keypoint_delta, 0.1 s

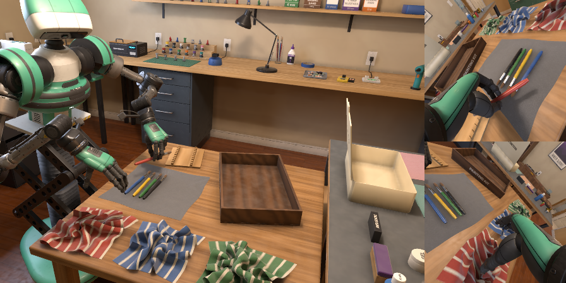R -306 554 858, 1 100 1, 100 -1 1, 96, tips 15 -12 123, 21 106 124, 4 106 125, -13 107 122, -28 104 102. L -210 623 1183, -1 100 -1, -70 -1 72, 8, tips 15 -35 124, 24 -58 125, 6 -58 124, -10 -41 58, -22 -41 52. Base. Camera 1425, 2 42 91, 100 -4 0

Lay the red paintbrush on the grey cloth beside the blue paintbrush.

R500500500 L480500471505501492497501508t500495499i499502499m500502499r500500501l501500501 B500500500
